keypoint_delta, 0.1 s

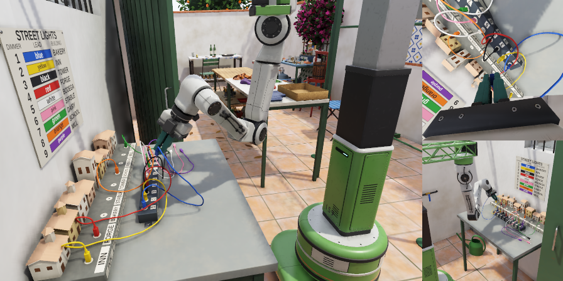R -176 342 775, -56 83 0, 77 52 -37, 11. Base. Camera 562, -1 38 92, 100 3 0

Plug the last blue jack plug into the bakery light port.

R453500477511508476494494479 B500500500
